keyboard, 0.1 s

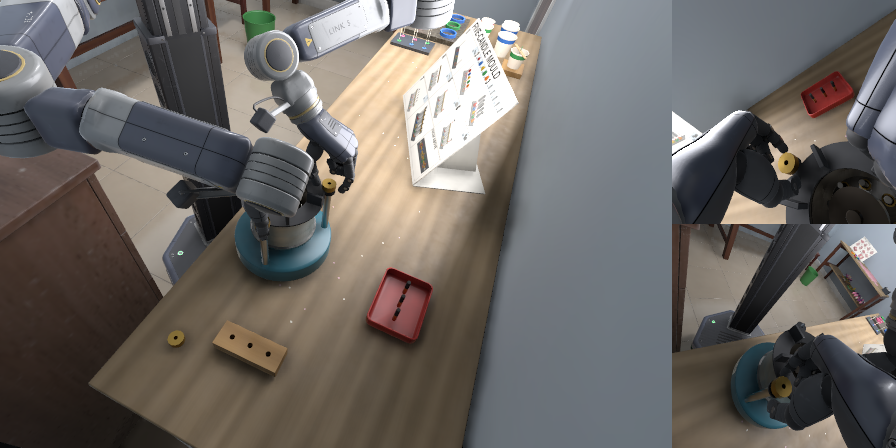R -78 481 387, 0 100 0, -24 0 97, 19, tips 15 23 125, 15 71 125, 7 43 74, -10 40 66, -21 39 60. L 35 478 488, 0 100 0, -96 0 28, 20, tips 15 -23 124, 15 -71 126, 6 -44 74, -10 -40 66, -22 -39 60. Base. Camera 649, 8 77 63, 100 -10 0

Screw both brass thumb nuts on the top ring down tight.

R> x2 thumb 0 2 0 L> x2 index 0 4 -1
